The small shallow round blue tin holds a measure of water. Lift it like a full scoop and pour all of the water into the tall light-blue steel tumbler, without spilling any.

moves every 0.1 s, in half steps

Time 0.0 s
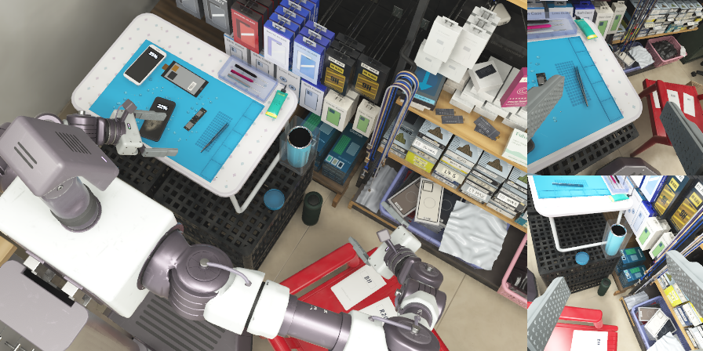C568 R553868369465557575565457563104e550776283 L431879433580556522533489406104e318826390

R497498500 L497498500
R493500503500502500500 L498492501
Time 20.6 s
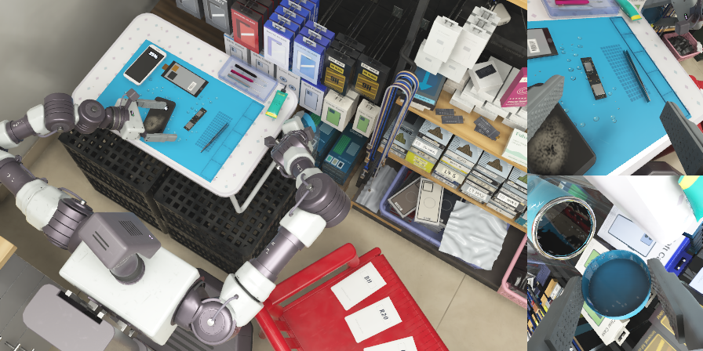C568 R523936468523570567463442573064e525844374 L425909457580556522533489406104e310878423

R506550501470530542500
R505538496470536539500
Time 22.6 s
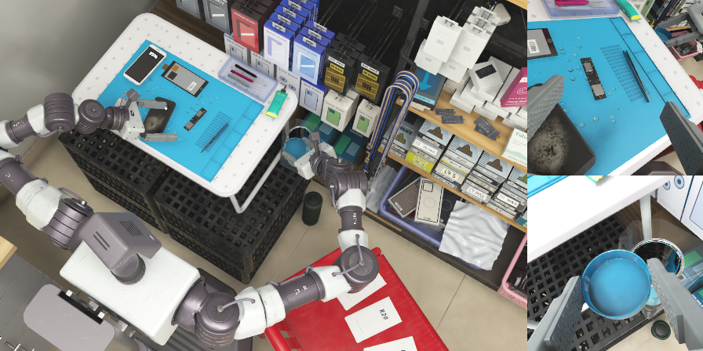C568 R511939448454562564581500558064e546884344 L426909457580556522533489406104e310878423

R440540420501530502500
R450574435501528502500
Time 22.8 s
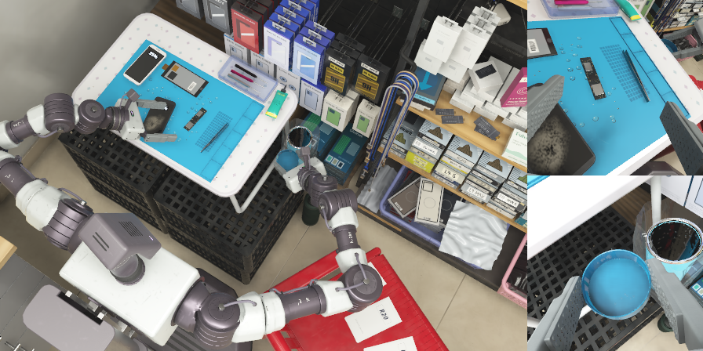C568 R506944441461562568587500550064e548889334 L425909456580556522533489406104e310878423

R460598450501528502500
R471612461500528500500
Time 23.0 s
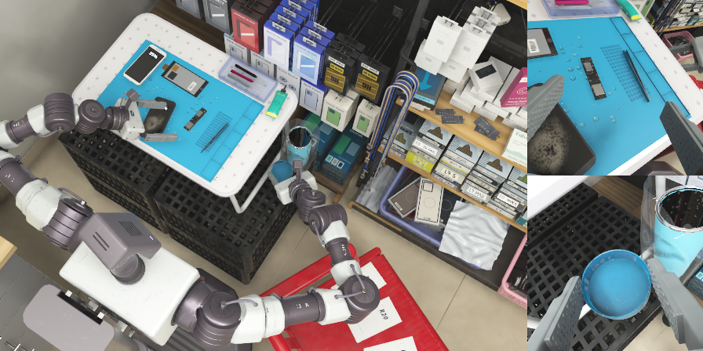C568 R502954437467561572591500542064e547896328 L425909457580556522533489406104e310878423

R478616469500528500500
R481618474500528500500
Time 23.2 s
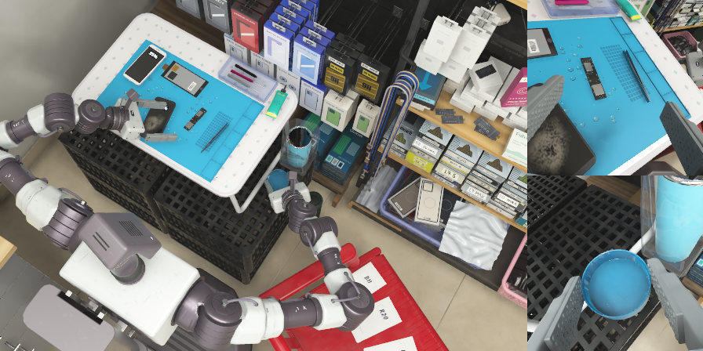C568 R500965434474562574594500533064e544903325 L425909457580556522533489406104e310878423

R484618477500528500500
R488612482500524500500
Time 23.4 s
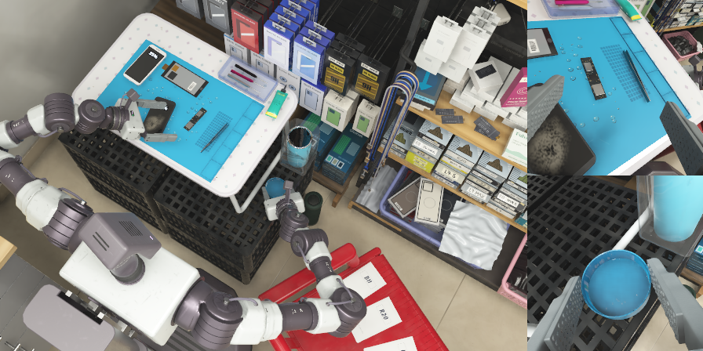C568 R499976432480562576597501525064e540911323 L425909457580556522533489406104e310878423

R493596485502520499500
R495574491502514499500
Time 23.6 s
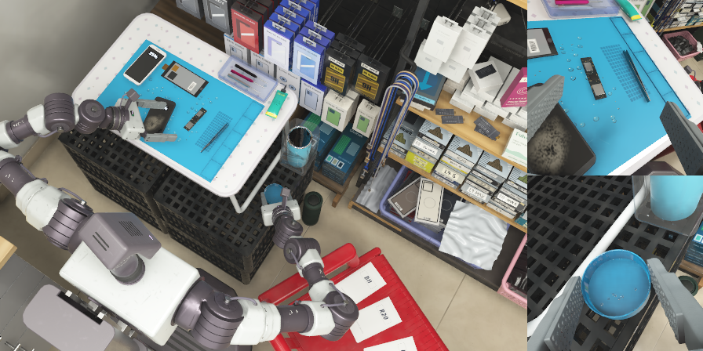C568 R499985431485562577598500519064e536917322 L425909457580556522533489406104e310878423

R498554494
R499536498
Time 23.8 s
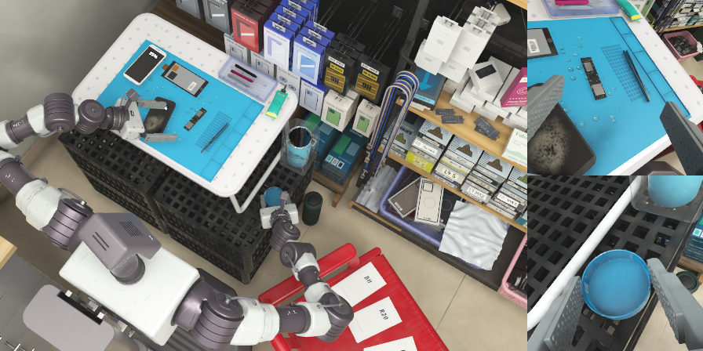C568 R498990431487561578599500517064e533921322 L425909457580556522533489406104e310878423

R499526498500502500500
R499516498
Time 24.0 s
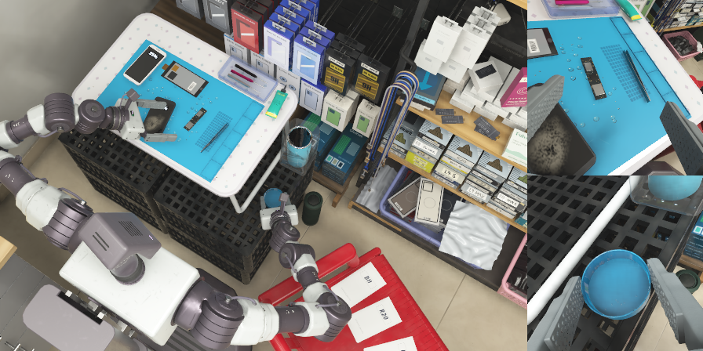C568 R498993431487561578599500516064e532922322 L425909457580556522533489406104e310878423

hold
hold
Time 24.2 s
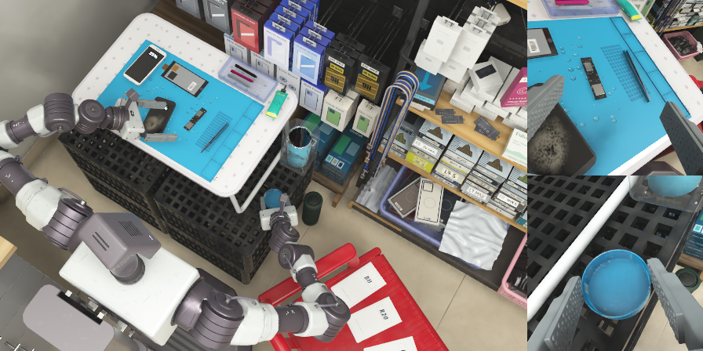C568 R498993431487562578599500516064e532923322 L425909457580556522533489406104e310878423

hold
hold
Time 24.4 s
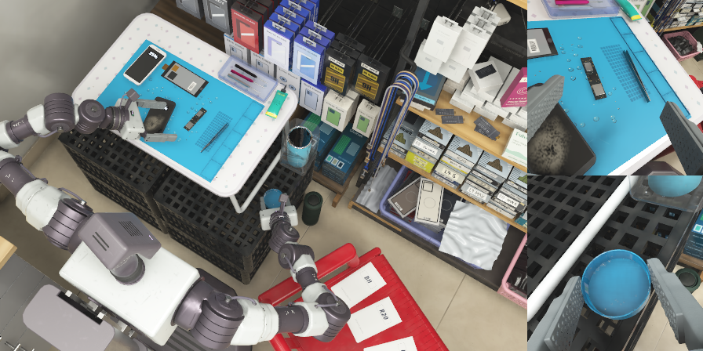C568 R498993431487562578599500516064e532923322 L425909457580556522533489406104e310878423

hold
hold
